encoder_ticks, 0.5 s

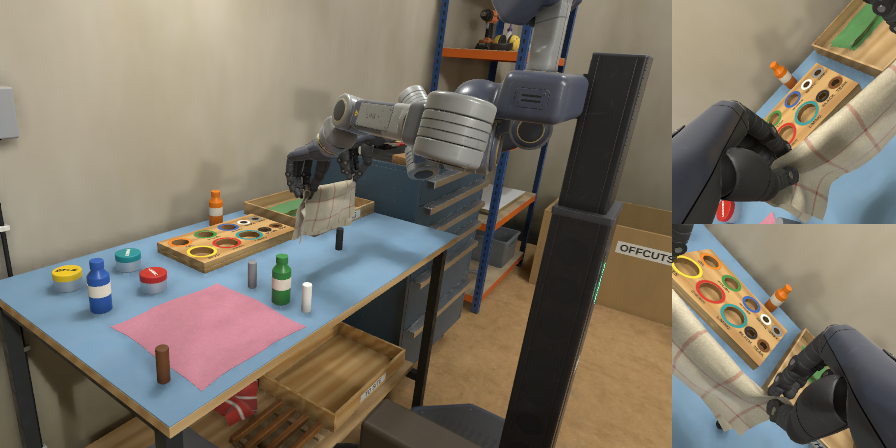R joints -16 67 -57 101 18 -115 62, 410 123 217, 15 0 -99, 96 24 15, 3, tips 15 34 123, 21 47 124, 4 55 124, -12 47 122, -28 49 109. L joints 101 102 -84 127 88 -44 19, 402 303 209, 15 -1 -99, -96 24 -14, 0, tips 15 -43 125, 20 -56 125, 3 -51 126, -12 -47 122, -27 -49 110. Torso joints 536. Base. Camera -238 1110 501, 54 -78 -33, -81 -59 7
1870,2811,1399,3199,2251,743,2751,3,15,34,123,21,47,124,4,55,124,-12,47,122,-28,49,109,3196,3211,1089,3495,3050,1552,2262,0,15,-43,125,20,-56,125,3,-51,126,-12,-47,122,-27,-49,110,536,0,0,2048

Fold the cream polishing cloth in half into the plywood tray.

2014,2775,1407,3295,2265,761,2671,0,16,43,120,20,39,121,4,56,124,-12,48,122,-28,50,109,3009,3199,1089,3528,2837,1477,2547,0,17,-58,119,20,-48,123,4,-45,124,-12,-48,122,-27,-49,110,536,0,0,2048
